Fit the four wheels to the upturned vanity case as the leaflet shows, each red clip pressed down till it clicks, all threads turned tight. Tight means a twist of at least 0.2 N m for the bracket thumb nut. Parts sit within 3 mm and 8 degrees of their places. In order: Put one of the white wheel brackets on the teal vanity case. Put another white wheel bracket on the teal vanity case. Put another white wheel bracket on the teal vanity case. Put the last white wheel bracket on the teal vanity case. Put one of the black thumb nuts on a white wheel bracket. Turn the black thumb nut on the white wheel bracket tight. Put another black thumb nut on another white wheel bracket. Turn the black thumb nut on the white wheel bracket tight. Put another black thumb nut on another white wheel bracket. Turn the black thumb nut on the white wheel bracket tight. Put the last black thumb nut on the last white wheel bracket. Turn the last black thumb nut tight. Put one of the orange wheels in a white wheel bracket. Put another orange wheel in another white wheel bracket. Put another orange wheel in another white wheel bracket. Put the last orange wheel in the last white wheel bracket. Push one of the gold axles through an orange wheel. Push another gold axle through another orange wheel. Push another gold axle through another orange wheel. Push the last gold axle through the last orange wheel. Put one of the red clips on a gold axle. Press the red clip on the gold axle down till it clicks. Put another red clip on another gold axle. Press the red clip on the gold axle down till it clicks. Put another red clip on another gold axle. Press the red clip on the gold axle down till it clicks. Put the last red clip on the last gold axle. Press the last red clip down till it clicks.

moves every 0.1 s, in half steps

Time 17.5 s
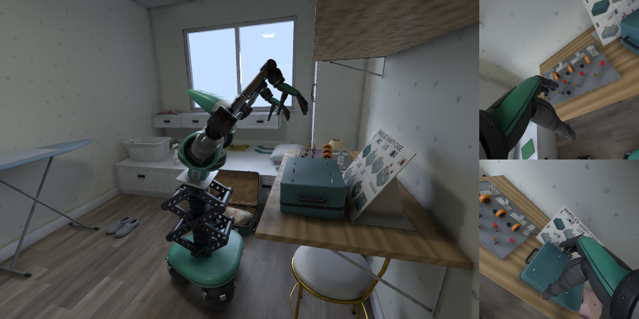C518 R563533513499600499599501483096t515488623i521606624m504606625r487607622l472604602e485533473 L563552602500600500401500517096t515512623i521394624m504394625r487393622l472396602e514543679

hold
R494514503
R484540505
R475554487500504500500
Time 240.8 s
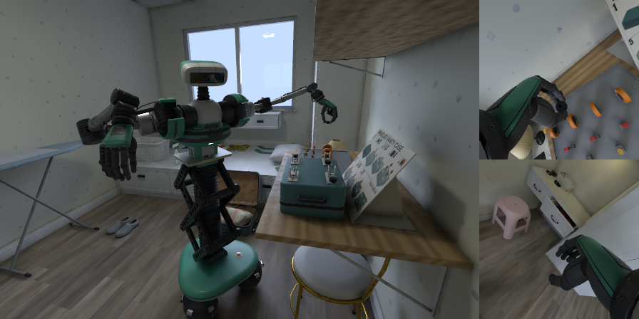C518 R423557399500600500507500400042t515518625i521575625m504576625r488576622l472578609e356538472 L637557588500600500406500535018t515472624i523440626m507438626r490457556l478458551e546533643

hold
hold
Le504516497
L500502500e507526495
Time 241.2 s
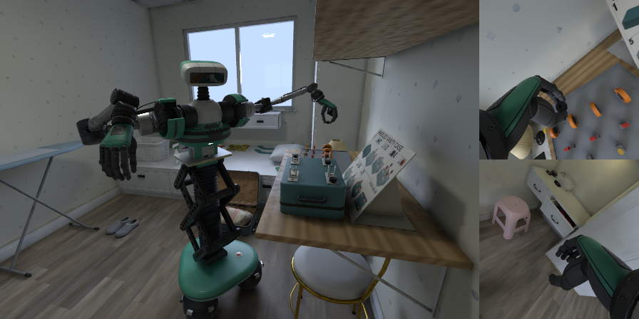C518 R422557399500600500507500400042t515518625i521575625m504576625r488576622l472578609e356538472 L637557588500600500406500535018t515472625i523440626m507438626r490457556l478458551e547534643

Le507526495
Re502502501 Le507524492
Le508524490
L500500500e508522490
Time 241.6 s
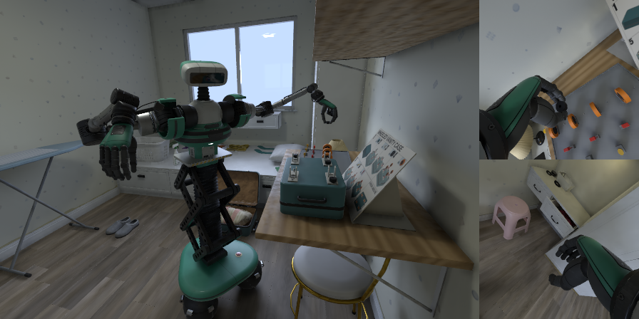C518 R423556399500600500507500400042t515518625i521575625m504576625r488576622l472578609e356538471 L637557588500600500406500535018t514472625i523440626m507438626r490457556l478458551e548540641

L499504502499500502500e504524493
Le505526491
Le508522489
L499500497e509522487
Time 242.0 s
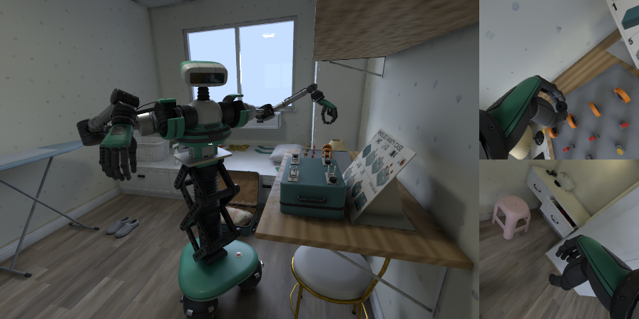C518 R423557399500600500507500400042t515518625i521575625m504576625r488576622l472578609e356538471 L637557589499600500406500535018t514472625i523440626m507438626r490457556l478458551e550545639

Le505516491
hold
hold
hold
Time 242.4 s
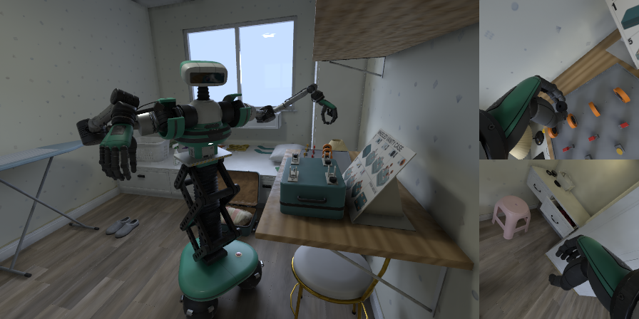C518 R423557399500600500507500400042t515518625i521575625m504576625r488576622l472578609e356538471 L637557588500600500406499535018t514472625i523440626m507438626r490457556l478458551e550547638

Lt502489497
hold
L492492489
L481482472
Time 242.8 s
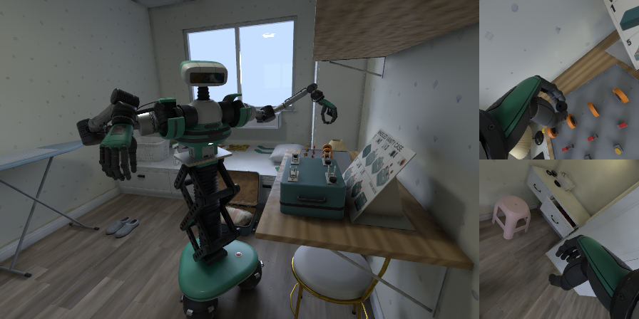C518 R423557399500600500507500400042t515518625i521575625m504576625r488576622l472578609e356538471 L636556588499600500406499535018t515472624i523440626m507438626r490457556l478458551e550547638

L465482447500496500500
L453490424500490500500
L445500413500486500500
L442504409500484500500t500488497i499506498m499506498e517486486
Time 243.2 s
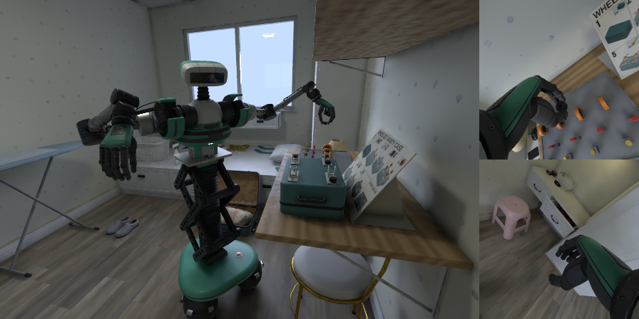C518 R422557399500600500507500400042t515518625i521575625m504576625r488576622l472578609e356538472 L625555570500600500404500527018t515472624i523440626m507438626r490457556l478458551e552544637

L442508409500482500500t500487496i499507497e522484480
L442510409500482500500t501486496m499507497
L442512409499482502500
L441514411499482502500
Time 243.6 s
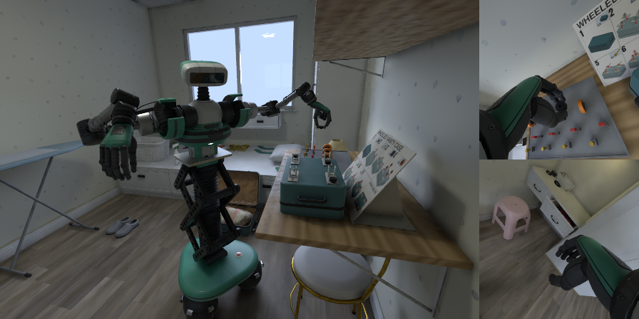C518 R423556399500600500507500400042t515518625i521575625m504576625r488576622l472578609e356538471 L614557553500600500401500516017t515472624i524440625m506439626r490457556l478458551e558538632

L444514410500482500500
L442514409500482500500
L442514409499482502500
L442516409499484502500
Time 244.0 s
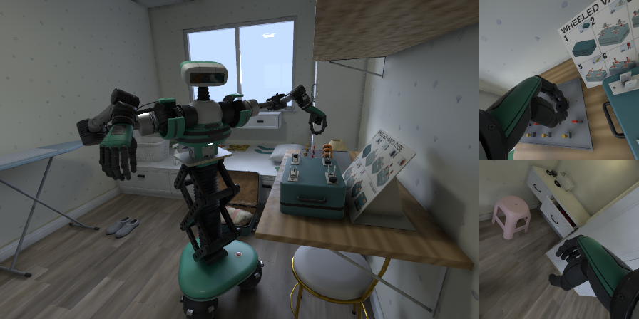C518 R423557399500600500507500400042t515518625i521575625m504576625r488576622l472578609e356538471 L600561531500600501400500501017t515472624i524440625m506439625r490457556l478458551e566527618

L444516410499484502500e527444408
L441516411500482500500e520442404
L443516412498482499500
L441518411499482502500
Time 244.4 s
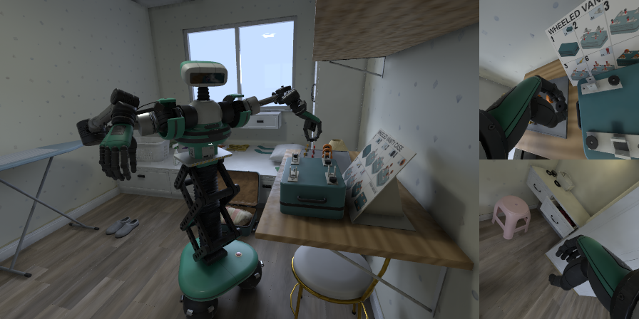C518 R423557399500600500507500400042t515518625i521575625m504576625r488576622l472578609e356538471 L587565511500600500401500487017t515472624i524440625m506439625r490457556l478458551e571516597

L441518411499482502500
L442518409500482500500
L443518412500482500500e482484387
L443520412499482502500e473492387
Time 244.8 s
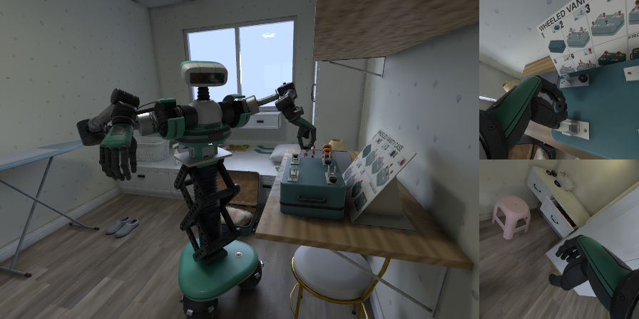C518 R423557399500600500507500400042t515518625i521575625m504576625r488576622l472578609e356538471 L575569492500600501404500473017t515472624i524440625m506439625r490457556l478458551e569511572

L443520412499482502500e464494391
L441520411500484500500t500486496e451490394
L442520414500486500500e445500397
L445520417500488500500e443512408
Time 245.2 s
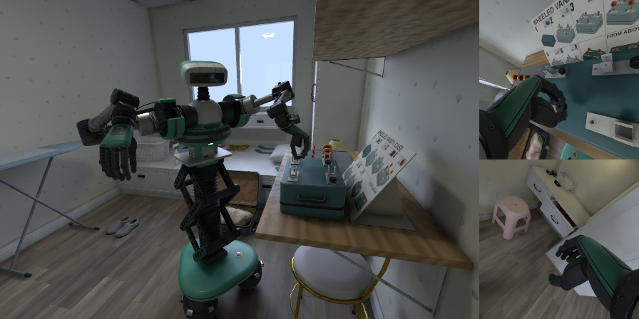C518 R422557399500600500507500400042t515518625i521575625m504576625r488576622l472578609e356538471 L562573473500600501408500462017t515472624i524441625m506439625r490457556l478458551e559510548

L454518429500492500500
L466512445
L479508468
L492502489497500501500
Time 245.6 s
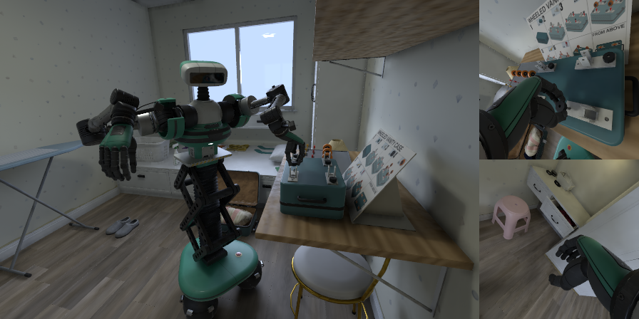C518 R422557398500600500507500400042t515518625i521575625m504576625r488576622l472578609e356538471 L556576462500600501409500459017t514472624i524441625m506438625r490457556l478458551e550514535

L500498500t500490498i499504499m501505498
hold
Lm500505498
hold
hold
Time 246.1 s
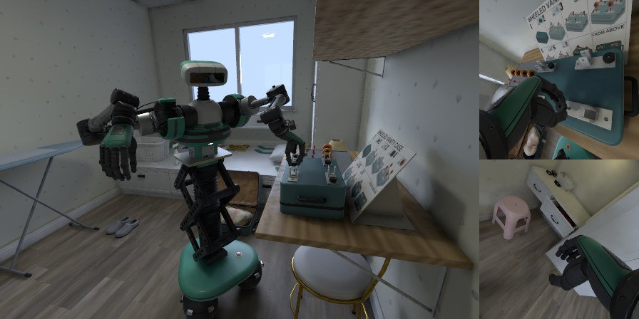C518 R423557399500600500507500400042t515518625i521575625m504576625r488576622l472578609e356538471 L556576462500600500409500459018t514472624i523440625m507438626r490457556l478458551e550514535

hold
L500500500
L499504497
L498508495501500498500
L500510496
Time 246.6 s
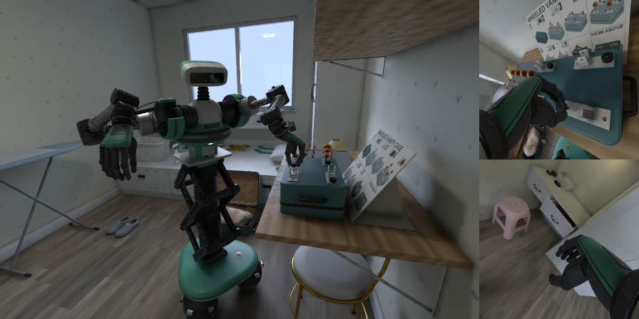C518 R423557399500600500507500400042t515518625i521575625m504576625r488576622l472578609e356538471 L556577462500600500409501459018t514472624i523440625m506438626r490457556l478458551e550515534

L501510498
L502510501
L501508503
L500508504
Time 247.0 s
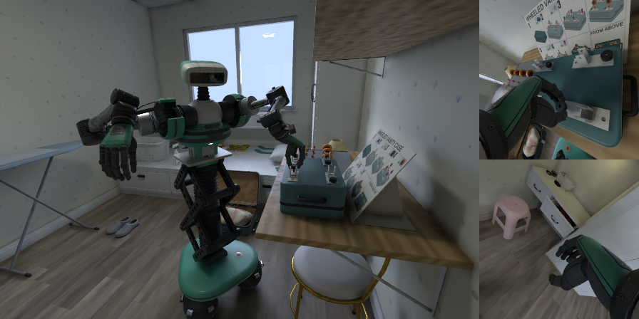C518 R423557399500600500507500400042t515518625i521575625m504576625r488576622l472578609e356538471 L556579462500600500409501459018t514472624i523440625m506438626r490457556l478458551e550516534

L499508502
L500508500
L501508498
L500510500
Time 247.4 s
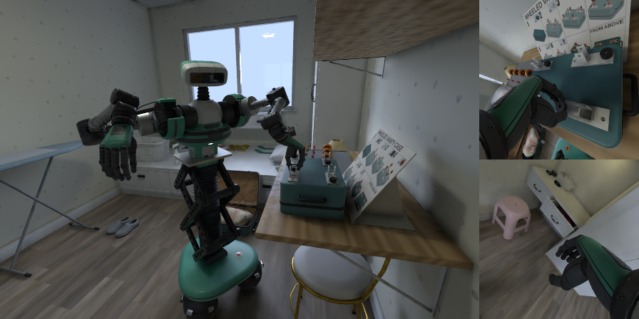C518 R423557399500600500507500400042t515518625i521575625m504576625r488576622l472578609e356538471 L556581462500600501409501459018t514472624i523440625m506438626r490457556l478458551e550517534

L500508500t502490498
L500500500
Lt502488497i499505499m500506498
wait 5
Lt501495499i500503499m500503499
Lt500501500i500499500m500499500
hold
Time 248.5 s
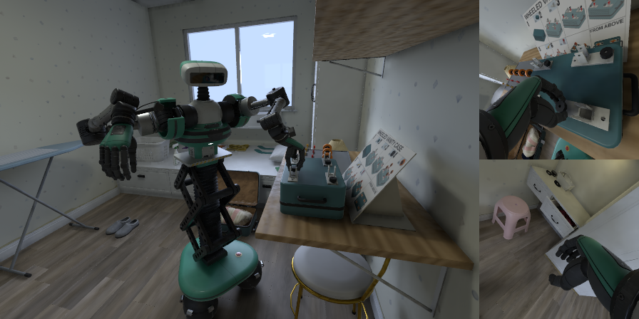C518 R422557399500600500507500400042t515518625i521575625m504576625r488576622l472578609e356538471 L556581462501600500409501459019t514473625i524440626m506437626r490457556l478458551e550517533

Lt500501500i500498500m500498500
Lt500502500i500498500m500498500
Lt500503500i500496500m500497500
Lt501506500i500490500m500493500r500500503l500500502
Lt501503500i500492500r500503506l501502505
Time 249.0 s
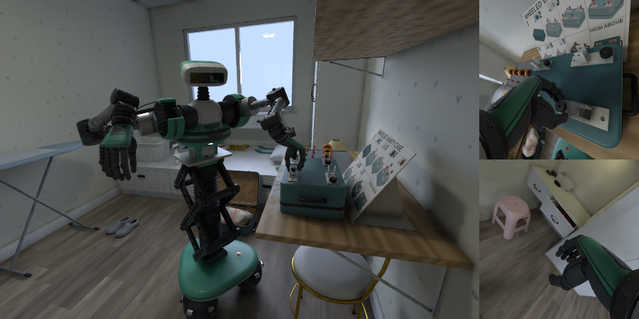C518 R423557399500600500507500400042t515518625i521575625m504576625r488576622l472578609e356538471 L556581462500600500409501459031t514478625i524432626m507431626r490457558l478458552e550517533

Lt501501500r500501504l501503505
Lt500498500i500500499m500501500r500502505l501502505
L502498501t500503500i500496500m500496500r500501505l500500503
L505498503t500504500i500495500r500501503l500500502
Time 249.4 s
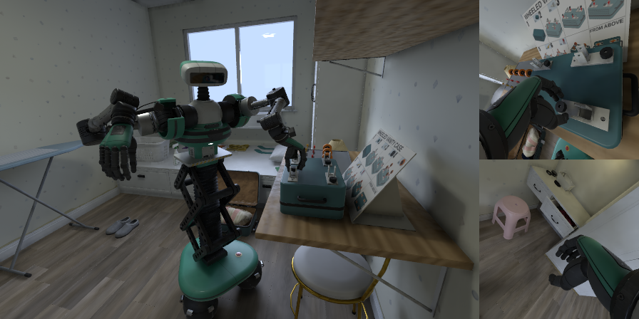C518 R423557399500600500507500400042t515518625i521575625m504576625r488576622l472578609e356538471 L556581462500600500409501459034t515478625i524429625m507429626r490460564l479461558e550517533

L507500504r500500502l500500502
L505500503
L506498506
L508496507
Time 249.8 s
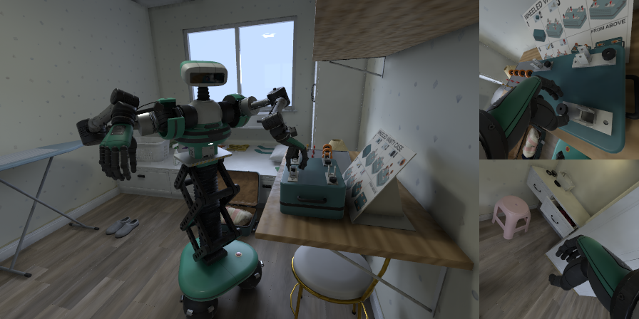C518 R423557399500600500507500400042t515518625i521575625m504576625r488576622l472578609e356538471 L558581463500600500409501459042t515481625i524425626m507425626r490460566l478461559e551517534

L508496514
L508498523
L512498527
L520498527
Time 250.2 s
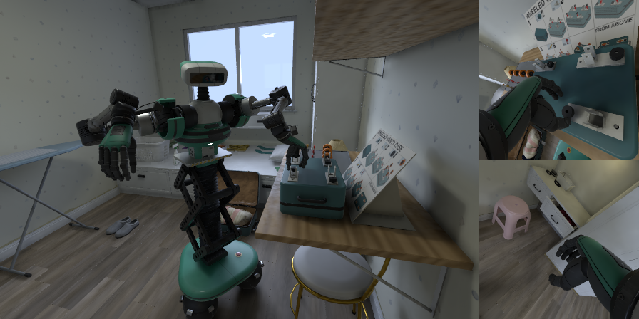C518 R422557398500600500507500400042t515518625i521575625m504576625r488576622l472578609e356538471 L559581467500600500409500460049t515488625i524425626m507425626r490460566l478461559e554516538

L528500520t499492499
L536500508t500490499
L536500492t503489499
L528502474t505492500
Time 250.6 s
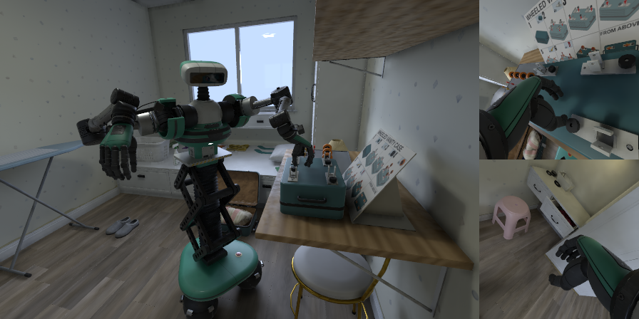C518 R423556399500600500507500400042t515518625i521575625m504576625r488576622l472578609e356538471 L566581468500600500409500459039t513479624i524425626m507425626r490460566l478461559e556517541

L508502465t505497500
L488500468t502502501
L475500479t500504501
L470500493t499507501e485494485
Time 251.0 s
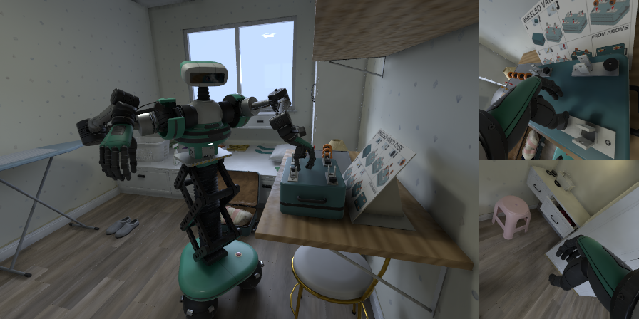C518 R423557398500600500507500400042t515518625i521575625m504576625r488576622l472578609e356538471 L564581462501600501409501459036t519475624i524425626m507425626r490460566l478461559e552518535

L470500504t497508501
L474498513t495509500
L480500523t493509500
L489498528t490505500
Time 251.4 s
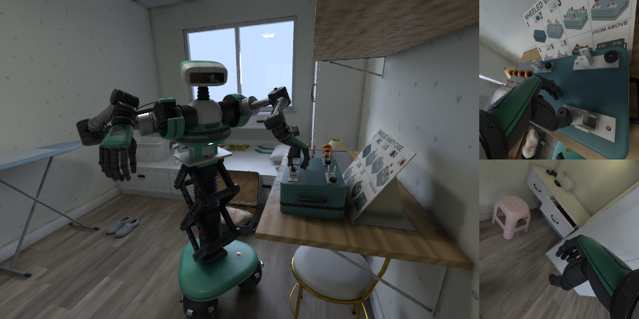C518 R423557398500600500507500400042t515518625i521575625m504576625r488576622l472578609e356538472 L560581463501600500409501459046t520486625i524425626m507425626r490460566l478461559e552517536

L503498529t490500499
L515498526t493496499
L526500519t498495499
L533500507t501494500
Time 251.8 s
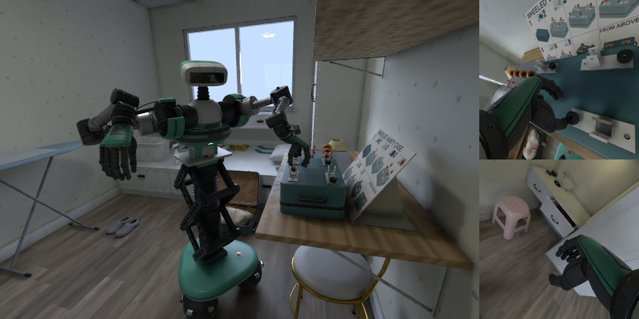C518 R422556399500600500507500400042t515518625i521575625m504576625r488576622l472578609e356538472 L562581469500600500409501459047t509486624i524425626m507425626r490460566l478461559e556516540

L530502491t503495500
L522502476t505496500
L507500467t507497501
L487502466t508500501
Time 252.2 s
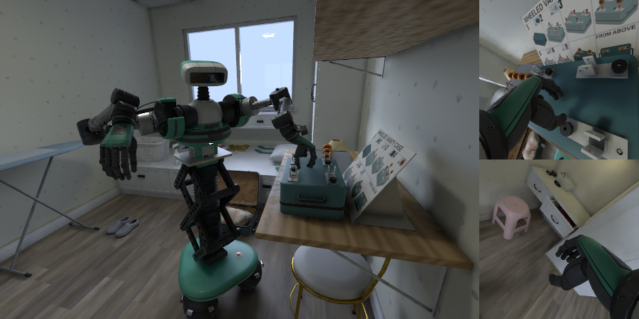C518 R423556399500600500507500400042t515518625i521575625m504576625r488576622l472578609e356538472 L567581465500600501409500459038t510477623i524425626m507425626r490460566l478461559e555518538

L475502475t507503501
L467502489t504507501
L467500502t501508501
L470500513t498509501e502490505
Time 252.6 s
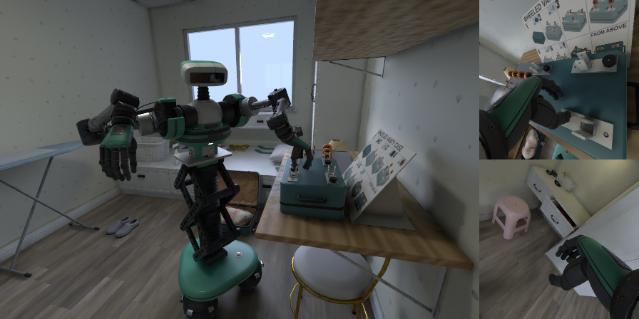C518 R423557398500600500507500400042t515518625i521575625m504576625r488576622l472578609e356538472 L561581462501600500409501459039t522478624i524425626m507425626r490460566l478461559e552518535

L480500521t495509501e508490511
L490500526t491506500e515490519
L500500530t490502500
L512498527t491497499
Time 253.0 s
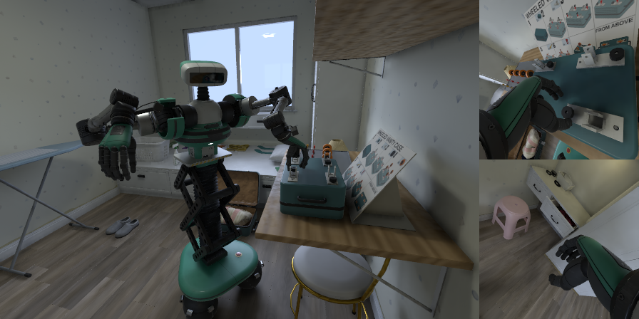C518 R422557398500600500507500400042t515518625i521575625m504576625r488576622l472578609e356538471 L560581467500600500409500459051t516491625i524425626m507425626r490460566l478461560e554516538

L525500521500500500500t493493499
L535500510t497491499
L533500493t501489500
L525500475t504490500
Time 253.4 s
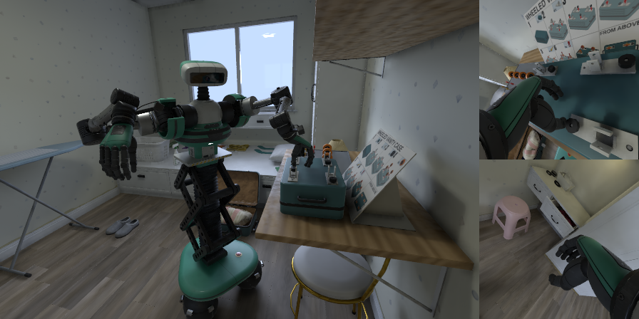C518 R423556399500600500507500400042t515518625i521575625m504576625r488576622l472578609e356538472 L566581468500600500409500459042t508481624i524425626m507425626r490460566l478461560e556517541

L508502465t507493500
L486502467t506498500
L473502478t505501501
L469500490t503505501
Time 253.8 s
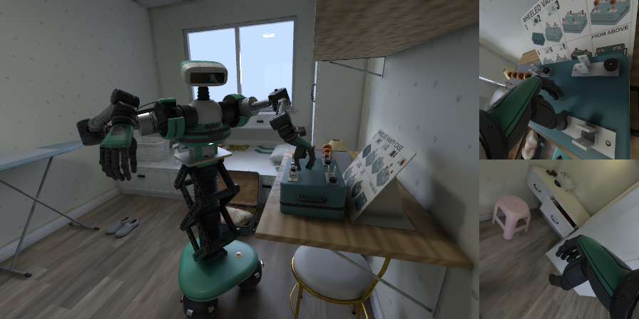C518 R423557398500600500507500400042t515518625i521575625m504576625r488576622l472578609e356538471 L565581462500600500409501459033t516473623i524425626m507425626r490460566l478461560e553518535

L470500502t501509502
L473500512t498511502
L480500523t495511501e510486515
L489500528t491509500
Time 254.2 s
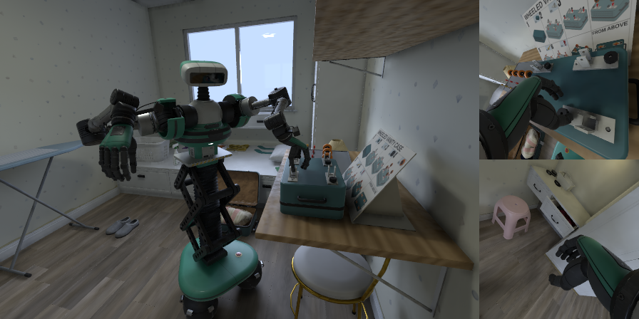C518 R422557398500600500507500400042t515518625i521575625m504576625r488576622l472578609e356538471 L560581464501600500409500459046t523485625i524425626m507425626r490460566l478461560e553517536

L499500531t488504499
L513498530t489498499
L525498521t493494499
L536500508t498492500
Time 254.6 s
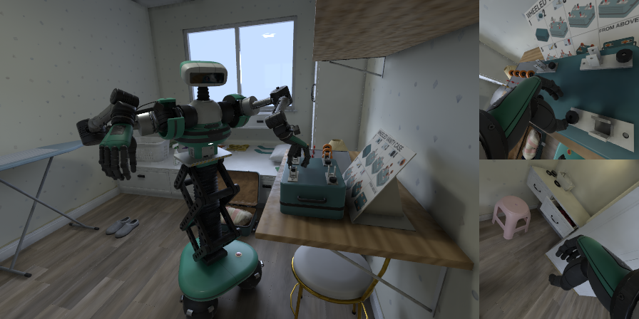C518 R422556399500600500507500400042t515518625i521575625m504576625r488576622l472578609e356538471 L562581469500600500409500459048t508488624i524425626m507425626r490460566l478461560e556516540

L532502492t502492500
L522502476t504494500
L507500467t507497501
L488500468t507501501
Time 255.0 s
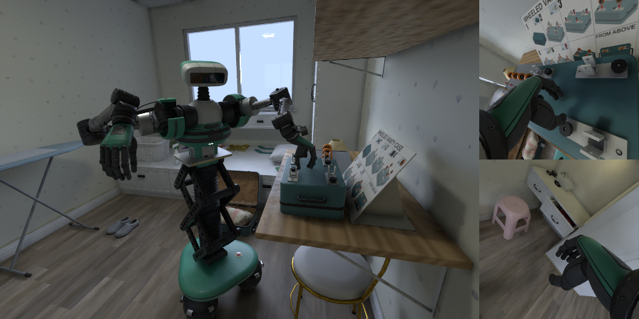C518 R423556399500600500507500400042t515518625i521575625m504576625r488576622l472578609e356538471 L567581464500600500409500459036t511476624i524425626m507425626r490460566l478461560e555518538

L481502476t507504501
Lt505506501
Lt502508501
Lt499506500
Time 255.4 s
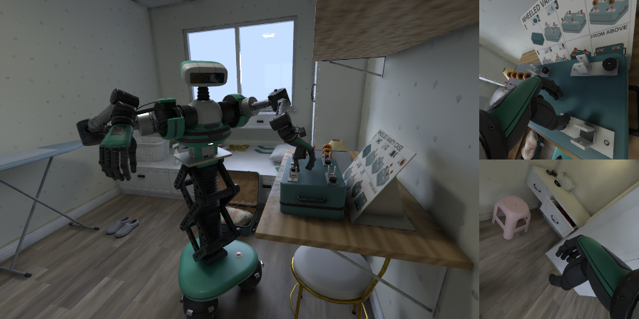C518 R422557398500600500507500400042t515518625i521575625m504576625r488576622l472578609e356538471 L565581462500600500409500459042t518481625i524425626m507425626r490460566l478461560e552519535

L499498502t498503500
Lt497501500
L496498500
L486498501t497500500
L476498503t496500500
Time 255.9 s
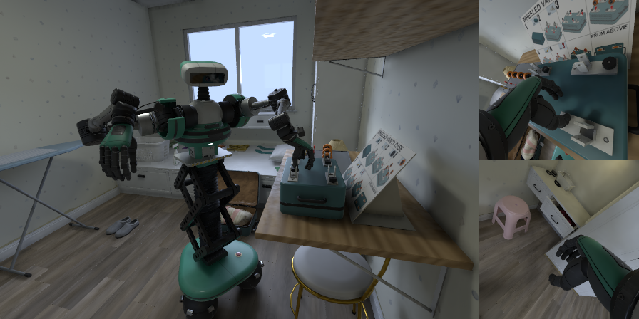C518 R423557398500600500507500400042t515518625i521575625m504576625r488576622l472578609e356538471 L563581462501600500409501459041t519480625i524425626m507425626r490460566l478461560e552519535

L475500509
L477500517t493503500
L486498526e512488516
L497498530t490500499e515486519
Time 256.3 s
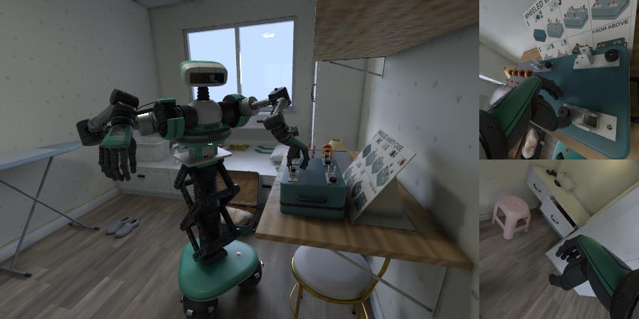C518 R422557398500600500507500400042t515518625i521575625m504576625r488576622l472578609e356538471 L559581464501600500409501459048t516487625i524425626m507425626r490460566l478461560e553517536

L510498528t492496499
L522500523t495493499
L532502513t500493499
L534500500t502494500
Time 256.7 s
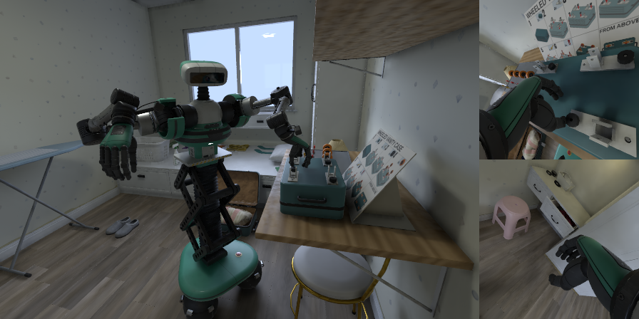C518 R423556399500600500507500400042t515518625i521575625m504576625r488576622l472578609e356538472 L564581469500600500409500459042t509482624i524425626m507425626r490460566l478461560e556516540

L527500483t504497500
L516500470t506498501
L495502468t505501501
L479502472500500500500t504503501
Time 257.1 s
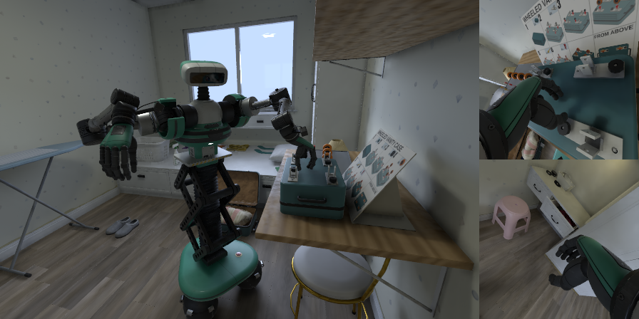C518 R423557399500600500507500400042t515518625i521575625m504576625r488576622l472578609e356538471 L566581463500600500409500459035t514475624i524425626m507425626r490460566l478461560e554518537

L470502484t503506501
L466500495t501508501
L460500503t498509500
L459498507t496509500
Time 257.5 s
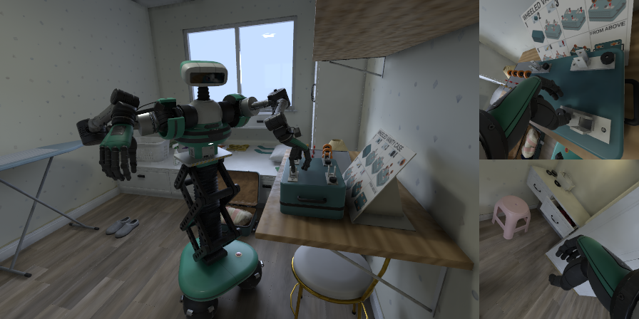C518 R423557398500600500507500400042t515518625i521575625m504576625r488576622l472578609e356538471 L559582462500600500409500459043t518482625i524425626m507425626r490460566l478461560e551519534

L475498509t495506500
Lt498500500
Lt499497500
hold
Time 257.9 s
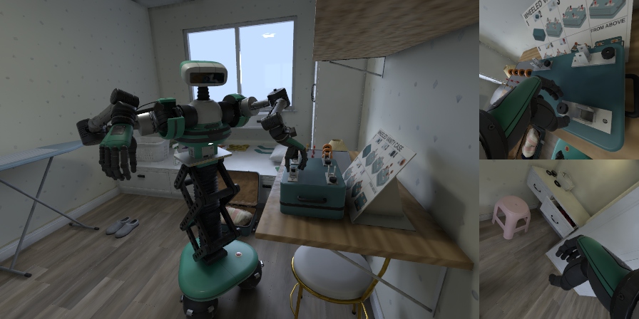C518 R423557399500600500507500400042t515518625i521575625m504576625r488576622l472578609e356538472 L557582462500600500409500459044t515484625i524425626m507425626r490460566l478461560e551518534

hold
hold
Lt500499500
L500500500
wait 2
L504498505e500492500
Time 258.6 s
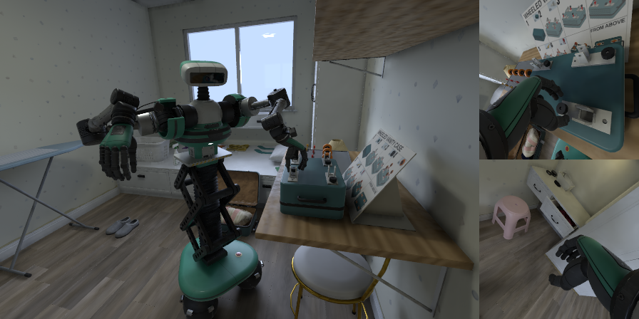C518 R423557399500600500507500400042t515518625i521575625m504576625r488576622l472578609e356538472 L557582462500600500409500459042t515482625i524425626m507425626r490460566l478461560e551518534

L509498509
L508498518
L509498525
L515498526
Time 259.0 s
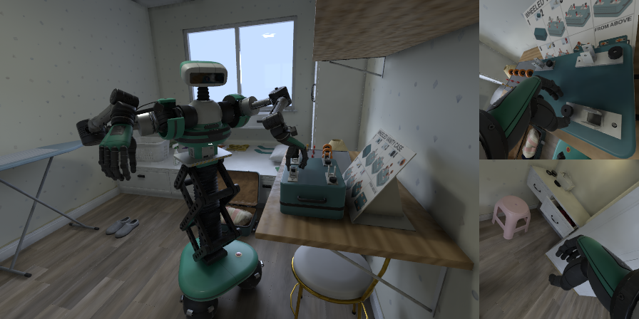C518 R422557398500600500507500400042t515518625i521575625m504576625r488576622l472578609e356538471 L559581466500600500409500459047t515486625i524425626m507425626r490460566l478461560e554517537

L522500523t500495500
L531500515
L536500501t502491499
L532500483t504491499
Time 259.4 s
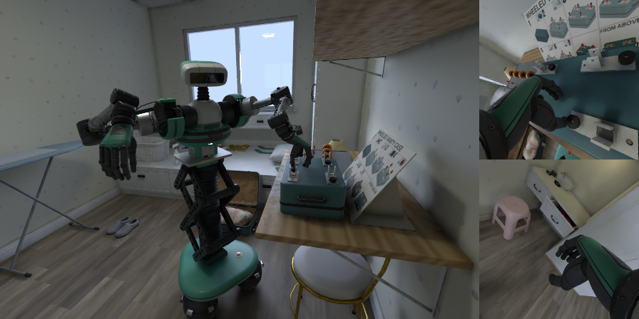C518 R422556399500600500507500400042t515518625i521575625m504576625r488576622l472578609e356538471 L564581469500600500409500459044t510484624i524425626m507425626r490460566l478461560e557517541

L521502470t506493499
L501502464t507498500
L482502470t505501501
L471500482t501505501
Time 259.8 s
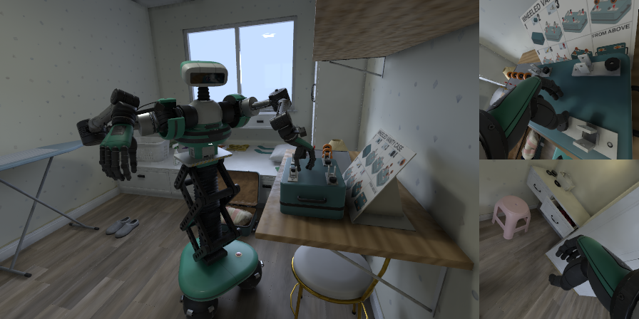C518 R423557398500600500507500400042t515518625i521575625m504576625r488576622l472578609e357538471 L564582462500600500409500459035t519475624i524425626m507425626r490460566l478461560e553519536

L469500494t498501501i500503500m500504500
L472500501t496501500m500503499e492494493
L476500503t496489498i500507499m500507498r500500498l501500498e495494497
L475498504t497478493i499513497m499512496r500500497e497494501
